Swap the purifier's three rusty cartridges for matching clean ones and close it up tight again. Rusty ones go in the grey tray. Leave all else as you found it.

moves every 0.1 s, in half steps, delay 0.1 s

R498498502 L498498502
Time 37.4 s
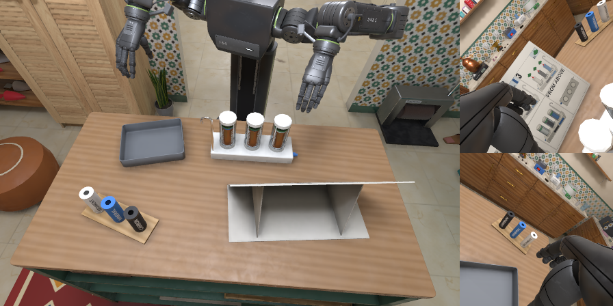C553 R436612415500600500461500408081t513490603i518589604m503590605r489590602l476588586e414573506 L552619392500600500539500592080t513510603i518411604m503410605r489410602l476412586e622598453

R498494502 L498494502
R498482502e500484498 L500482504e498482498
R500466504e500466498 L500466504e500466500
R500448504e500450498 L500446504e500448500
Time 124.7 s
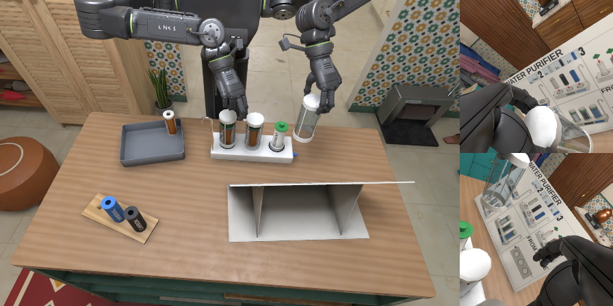C553 R500629389500600499551499414070t513498605i520580606m505580605r492534555l482532550e413580422 L552615385500600499459501591049t513492605i520430605m505430605r492464547l482465543e604559452

R464502496502498502500 L436516594
L458516563
L476510536
R498500502500500500500 Le492490499
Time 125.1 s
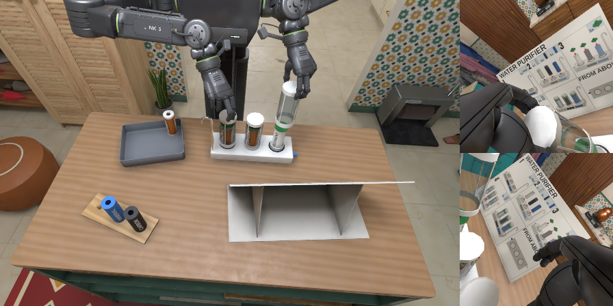C553 R496629389500600500552501415070t513498605i520580606m505580605r492533556l482532550e409581423 L544617397500600499459501591049t513492605i520430605m505430605r492464547l482465543e601556451

hold
hold
hold
L498512502
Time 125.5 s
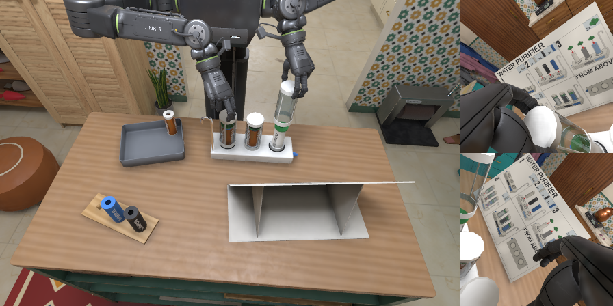C553 R496629389500600500552501415070t513498605i520580606m505580605r492533556l482532550e409581423 L543618398500600500459500591049t513492605i520430605m505430605r492464547l482465543e601555452

L500526502
L500540502
L500546502
L498558502
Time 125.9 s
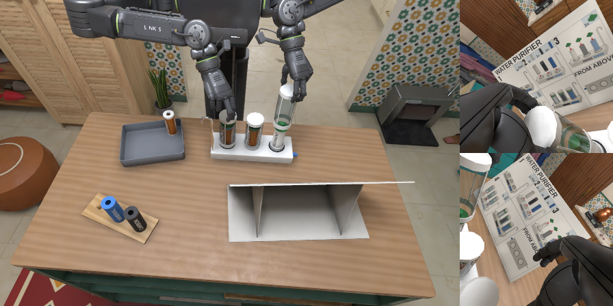C553 R496629389500600500552501415070t513498605i520580606m505580605r492533556l482532550e409581423 L543623398500600500459500591049t513492605i520430605m505430605r492464547l482465543e601557449

L498570504e492520466
L498586504e487524459
L498594504e485530453
L498588504e485534455
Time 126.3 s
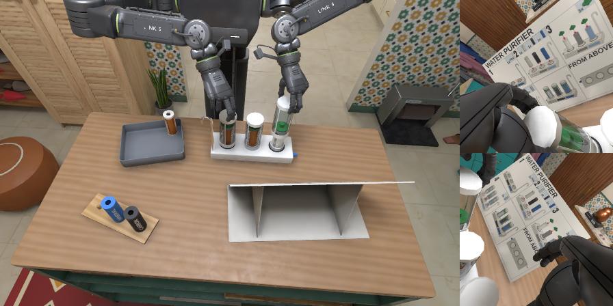C553 R496629389500600500552500415070t513498605i520580606m505580605r492533556l482532550e409581423 L543637398500600500459500591049t513492605i520430605m505430605r492464547l482465543e599561443

L498574504500502500500e488532463
L498552504500506500500e494526476
L498534504500514500500
L498518502498524500500e522530507
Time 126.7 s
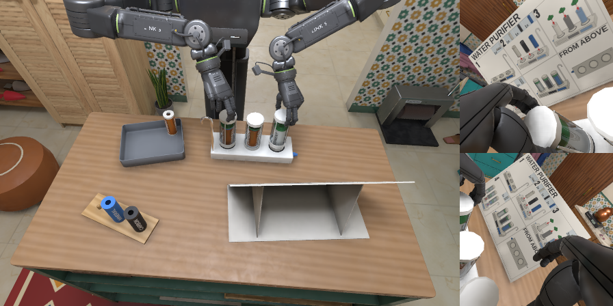C553 R496629389500600500552501415070t513498605i520580606m505580605r492533556l482532550e409581423 L543647398500600500462500593049t513492605i520430605m505430605r492464547l482465543e598566438

L498508502500534500500e539540522
L500502502500544502500e553554539
L500502504500546502500e557560544
L502502504500536500500
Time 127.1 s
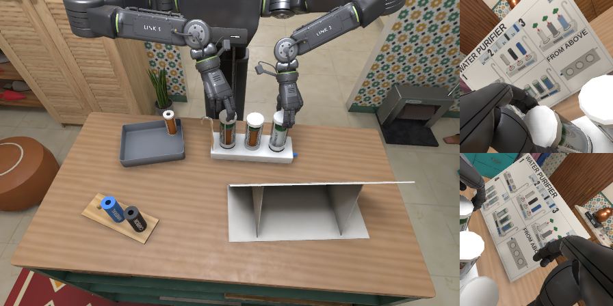C553 R496629389500600500552500415070t513498605i520580606m505580605r492533556l482532550e409581423 L543648398500600500483500599049t514492605i520430605m505430605r492464547l482465543e605573443

L502502504500520500500
hold
L498502502
hold
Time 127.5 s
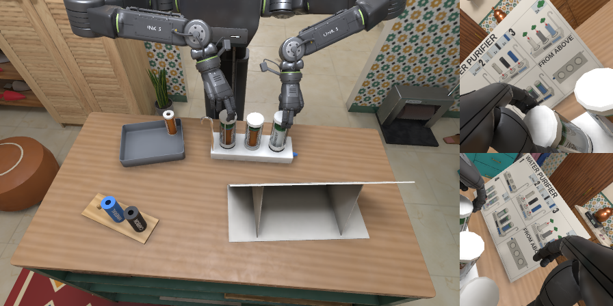C553 R496629389500600500552500415070t513498605i520580606m505580605r492533556l482532550e409581423 L543648398500600500492500600049t514492605i520430605m505430605r492464547l482465543e608576446

hold
L498502500500526500500e521534521
L496502496502556500500e539560542
L498502494502592500500e550584565
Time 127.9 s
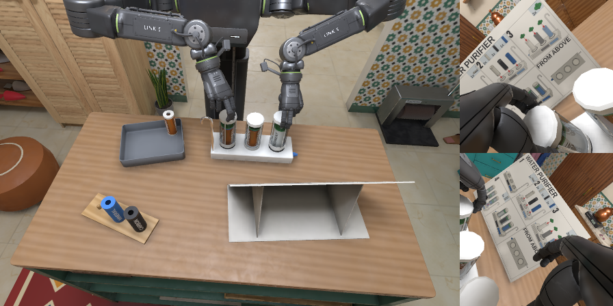C553 R496629389500600500552500415070t513498605i520580606m505580605r492533556l482532550e409581423 L543648398500600500503500600049t514492605i520430605m505430605r492464547l482465543e611580449

L500504496502616500500e546580569
L502504498500632502500
L500504498498638504500t500468492m500516497
L500502498498638504500e502516496
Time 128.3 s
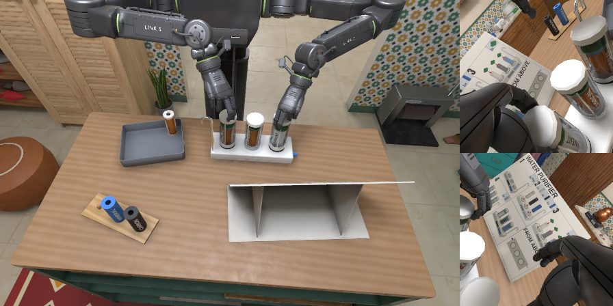C553 R496629389500600500552500415070t513498605i520580606m505580605r492533556l482532550e409581423 L543648397502600502566497575049t514492605i520430605m505430605r492464547l482465543e617590458

L498502498498636504500
L496500502498626504500
L494500502498612506500
L494500502500576506500t505468492
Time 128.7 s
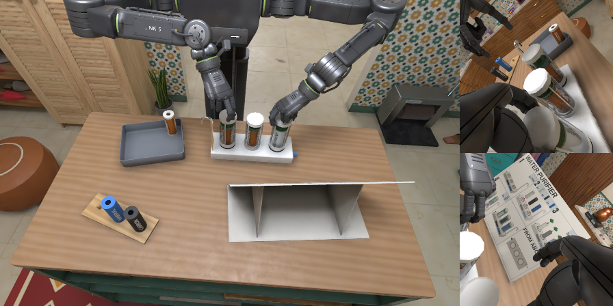C553 R496629389500600500552500415070t513498605i520580606m505580605r492533556l482532550e409581423 L543648397502600500599498513049t511492604i520430605m505430606r492464547l482465543e614590452

L494500502500542504500
hold
hold
hold
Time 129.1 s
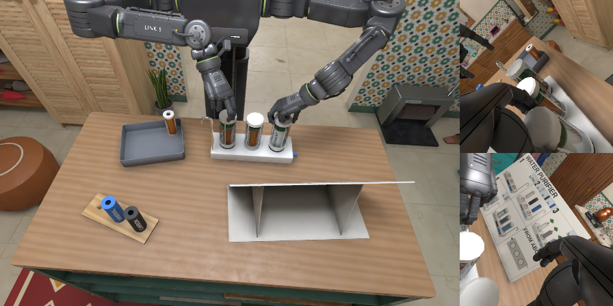C553 R496629389500600500552501415070t513498605i520580606m505580605r492533556l482532550e409581423 L543648396501600500600499495049t513493604i520431605m505431606r492464547l482465543e612591448

hold
R482496505t500498500i500502500m500502501 Lt501483499i500507500m500508499
R465494510 Lt500499500i500499500m500500501
R437490518m500502500 Lt500501500m500499500
R417490525 L496496504t500501500i500498500m500498500
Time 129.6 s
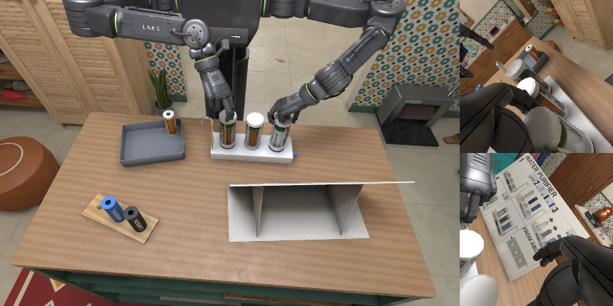C553 R493629389500600500552500415073t513496605i520582606m505582606r492533556l482532550e405581425 L543648397500600500600500495052t512495604i520430605m505430606r492464547l482465543e612591448

R404492530 L498478502500498500500t500501500i500498500m500498500
R400498530 L496456502500500500500t500501500i500497500m500497500
R414504528 L492434503500504500500t501506500i500492500m500492500r500500502l500501502
R433510520e447508545 L484426503500514500500t501511499i500488500m500488499r500501503l500502503e489472487
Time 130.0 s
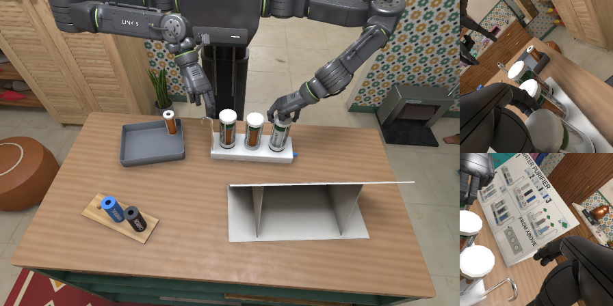C553 R478628394500600500552500414074t513496605i520582606m505583605r492533556l482532550e390583434 L543644397500600500600500495057t512497604i520428605m505427606r492464547l482465543e613590449

R461508513 L468438504500538500500t501508500i500491500m500491499r500502506l500502505e474470462
L452458503500564500500t500503500l500500503e452474431
L438480504500592500500t500499501r500500503l500500503e428480404
L430496506502610500500r500500503e407474394
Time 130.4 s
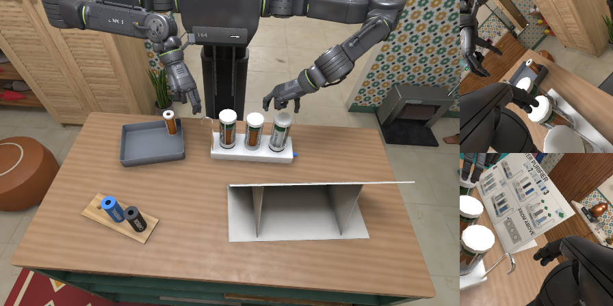C553 R471629396500600500552500415074t513496605i520582606m505583605r492533556l482532550e387583438 L538635397500600500596500472075t513506604i520417605m505417605r492466553l481467548e607585440

R498500502 L428506509502616500500r500500502e389456395
L428512509500612500500t500499500l501500501e370422408
L438514508500592500500r500500501e373414430
L450516505500568500500e389428451
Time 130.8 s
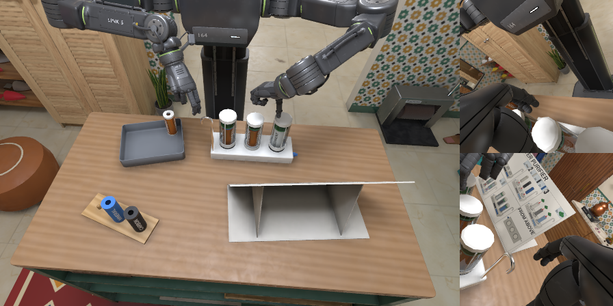C553 R471629395500600500552501415074t513496605i520582606m505583605r492533556l482532550e387583438 L526636398500600500560500420074t513504604i520417605m505417605r492466555l482467549e588575425

L470512504500540500500e426456473
hold
L496502502
hold
